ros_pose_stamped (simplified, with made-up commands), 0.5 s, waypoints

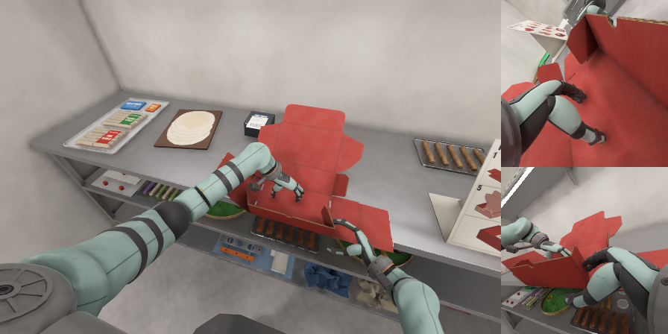R 432 -87 896, 9 94 -33, 98 -1 22, 60, tips 14 4 104, 17 76 105, 3 76 106. L 540 63 874, 6 0 -100, -17 99 -1, 68, tips 12 2 104, 18 -79 105, 3 -79 105. Base. Head 19 41. Camera 101 26 1441, 67 24 -70, 32 -95 -2
right_pose: {position: {x: 0.4318, y: -0.0867, z: 0.8957}, orientation: {x: -0.533, y: -0.617, z: -0.471, w: 0.337}}
right_gripper: {position: 0.0595}
right_thumb: {thumb_x: 0.0141, thumb_y: 0.0042, thumb_z: 0.1036}
right_index: {index_x: 0.0174, index_y: 0.0762, index_z: 0.1052}
right_middle: {middle_x: 0.0034, middle_y: 0.0763, middle_z: 0.1058}
left_pose: {position: {x: 0.5402, y: 0.0625, z: 0.8738}, orientation: {x: -0.084, y: 0.996, z: -0.002, w: 0.030}}
left_gripper: {position: 0.0681}
left_thumb: {thumb_x: 0.0118, thumb_y: 0.0019, thumb_z: 0.1040}
left_index: {index_x: 0.0175, index_y: -0.0791, index_z: 0.1048}
left_middle: {middle_x: 0.0035, middle_y: -0.0786, middle_z: 0.1046}
base: {forward: 0.0000, left: 0.0000, turn_left: 0.000}
head: {pan: 0.331, tilt: 0.719}

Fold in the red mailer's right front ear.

right_pose: {position: {x: 0.4296, y: -0.0982, z: 0.9103}, orientation: {x: -0.533, y: -0.618, z: -0.470, w: 0.337}}
right_gripper: {position: 0.0588}
right_thumb: {thumb_x: 0.0142, thumb_y: 0.0042, thumb_z: 0.1036}
right_index: {index_x: 0.0185, index_y: 0.0746, index_z: 0.1057}
right_middle: {middle_x: 0.0034, middle_y: 0.0758, middle_z: 0.1052}
left_pose: {position: {x: 0.5401, y: 0.0640, z: 0.8644}, orientation: {x: -0.084, y: 0.996, z: 0.003, w: 0.027}}
left_gripper: {position: 0.0652}
left_thumb: {thumb_x: 0.0129, thumb_y: -0.0020, thumb_z: 0.1043}
left_index: {index_x: 0.0176, index_y: -0.0775, index_z: 0.1054}
left_middle: {middle_x: 0.0036, middle_y: -0.0787, middle_z: 0.1059}
base: {forward: -0.0002, left: -0.0002, turn_left: 0.000}
head: {pan: 0.328, tilt: 0.720}
